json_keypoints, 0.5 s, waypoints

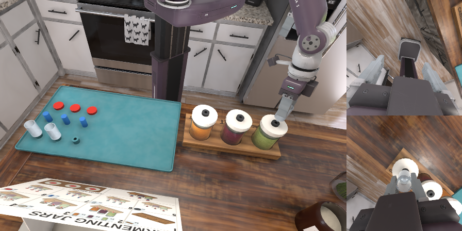R 589 -152 206, 18 1 -98, 7 -100 0, 33. L 385 153 299, 0 0 -100, 0 -100 0, 94. Base. Camera 664 -715 641, -46 45 -76, 63 77 8
{"right": {"points": [567.1, -152.8, 324.1, 587.3, -125.4, 206.0, 591.2, -178.1, 206.3]}, "left": {"points": [385.3, 152.5, 419.2, 385.0, 95.6, 299.2, 385.0, 209.6, 299.3]}, "base": [0.0, 0.0, 0.000]}

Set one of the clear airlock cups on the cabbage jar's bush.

{"right": {"points": [567.0, -153.8, 316.3, 588.3, -131.0, 198.4, 591.2, -174.6, 198.6]}, "left": {"points": [385.2, 152.5, 419.2, 385.1, 95.6, 299.2, 385.1, 209.6, 299.3]}, "base": [-0.1, -0.1, 0.000]}
